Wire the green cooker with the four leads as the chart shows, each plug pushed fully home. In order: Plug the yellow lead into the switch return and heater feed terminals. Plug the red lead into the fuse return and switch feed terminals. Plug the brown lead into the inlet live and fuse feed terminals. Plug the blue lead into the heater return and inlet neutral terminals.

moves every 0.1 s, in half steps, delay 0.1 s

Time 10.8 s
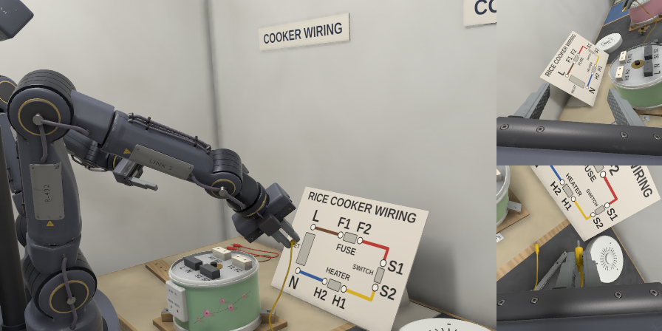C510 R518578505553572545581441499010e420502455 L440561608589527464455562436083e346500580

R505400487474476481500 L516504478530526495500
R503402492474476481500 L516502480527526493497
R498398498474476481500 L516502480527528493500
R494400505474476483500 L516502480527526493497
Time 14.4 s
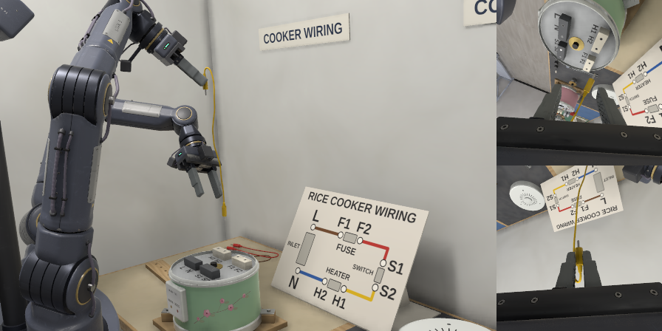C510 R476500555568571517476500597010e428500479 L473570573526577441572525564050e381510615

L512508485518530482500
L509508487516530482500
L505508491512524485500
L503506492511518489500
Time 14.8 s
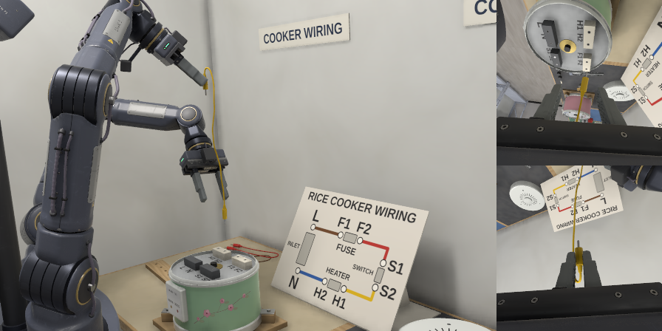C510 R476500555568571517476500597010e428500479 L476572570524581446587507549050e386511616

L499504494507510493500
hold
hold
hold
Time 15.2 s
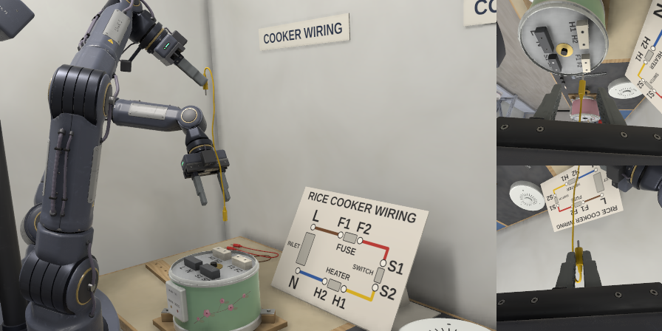C510 R476500555568571517476500597010e428500479 L476573569524582448591500541050e387511616

L500498500
hold
hold
hold
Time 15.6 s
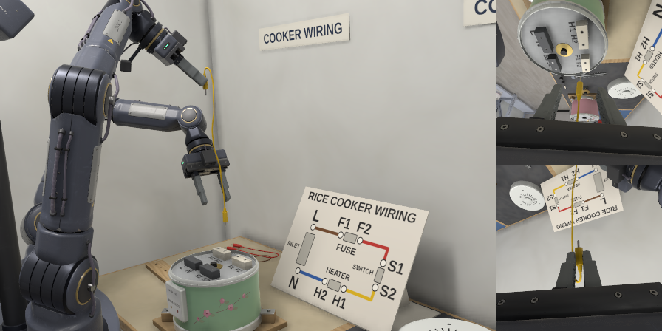C510 R476500555568571517476500597010e428500479 L477573570524582448591500541050e387511616

hold
hold
hold
hold
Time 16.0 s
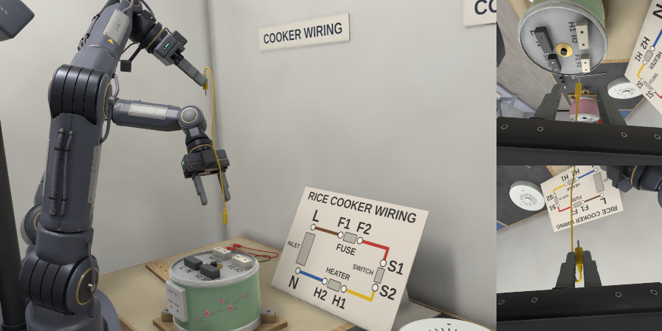C510 R476500555568571517476500597010e428500479 L477573570524582448591500541050e387511616

hold
hold
hold
hold
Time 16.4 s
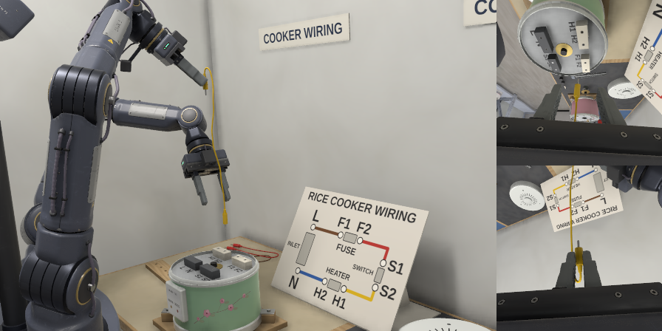C510 R476500555568571517476500597010e428500479 L477573570524582448591500541050e387511616

hold
hold
hold
hold
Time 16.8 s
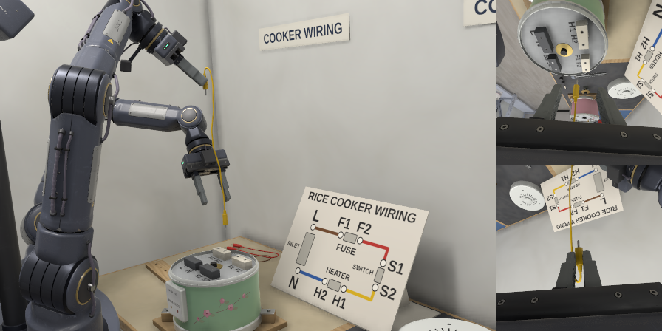C510 R476500555568571517476500597010e428500479 L477573570524582448591500541050e387511616

hold
hold
hold
hold
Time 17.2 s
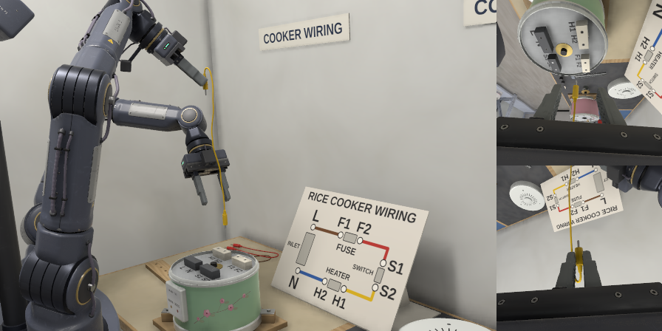C510 R476500555568571517476500597010e428500479 L477573570524582448591500541050e387511616

hold
hold
hold
hold
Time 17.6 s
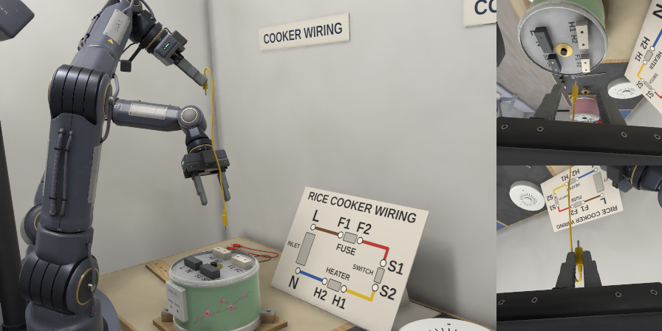C510 R476500555568571517476500597010e428500479 L477573570524582448591500541050e387511616

hold
hold
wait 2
L507520459500502500487
L517540424500502502482
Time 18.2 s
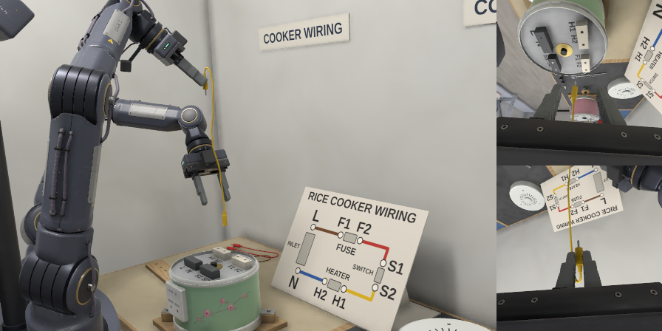C510 R476500555568571517476500597010e428500479 L477573569524582448591500541050e387511616

R500500496 L522540413
L522528429
L511514458502500500500
R496498498
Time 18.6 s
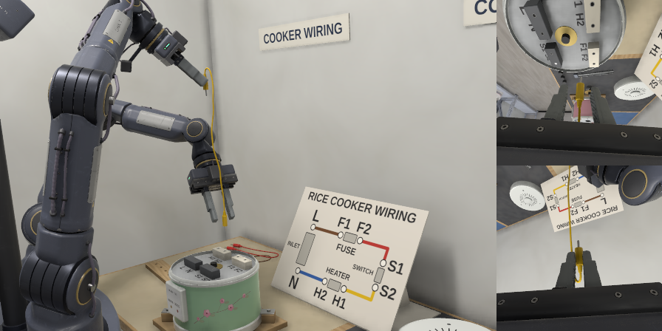C510 R476500555568571517476500597010e428500479 L481581553522582448592501540032e397513613

L498498498
L498498500500498500468
hold
hold
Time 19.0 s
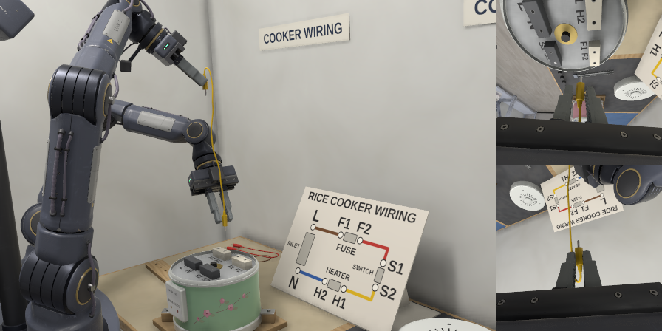C510 R476500555568571517476500597010e428500479 L482581553522583449591501541012e398513612

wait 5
L498498498
hold
hold
R497512494500502498500 L496498502
R497530490500504498500 L495498507498500498500
R496548484500508500500 L493500513
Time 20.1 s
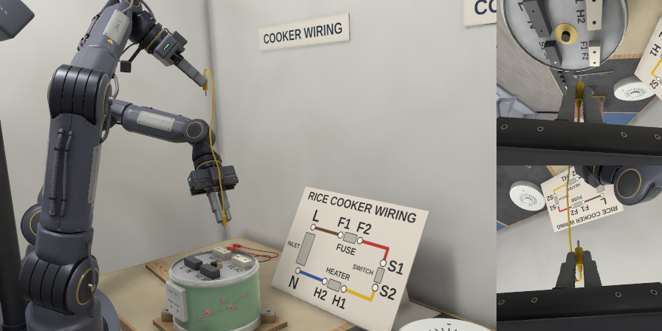C510 R476501555569571517476500597010e428500478 L481581553522583449591501541010e398513612

R496562480500510502500 L494502517498500498500
R495582476500510502500 L492504521
R495596472500510500500 L491504525498500498500
R493604471500510500500 L489506525
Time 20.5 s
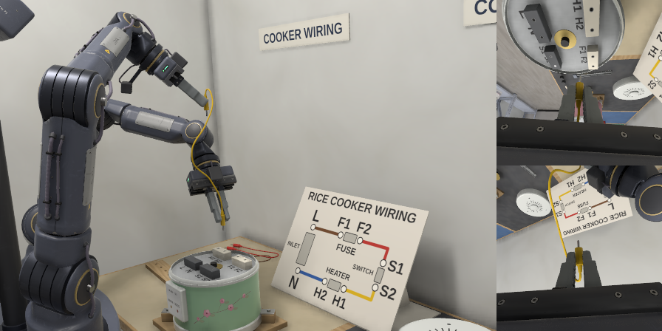C510 R476514551570571512482500598010e426500471 L480582557523582447591500541010e396513614

R493604471500510500500 L489508527498500498500
R495606472500510500500 L491508525
R495606474500512502500 L491508525498500498500
R495608474500512502500 L491512525498500498500
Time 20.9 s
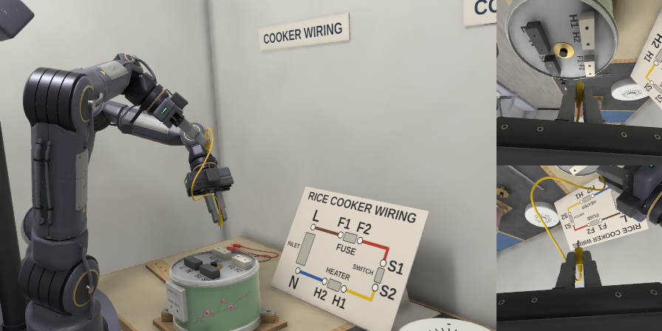C510 R475536546571570507490500599010e424501464 L479583562524581446591500541010e393514617

R493606477500510500500 L491514525
R494608479500510500500 L491516523498502498500
R496606480500510500500 L492518521
R496606482500510502500 L494522517498500498500
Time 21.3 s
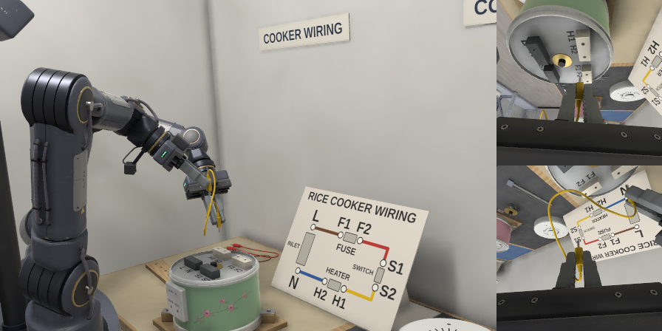C510 R474558541571570502498500600010e424501464 L477586567525579445592499540010e390515619

R496602482500510502500 L494522515
R496596484500512500500 L493522511
R497584488500512500500 L495520507
R497570492502508500500 L496518504
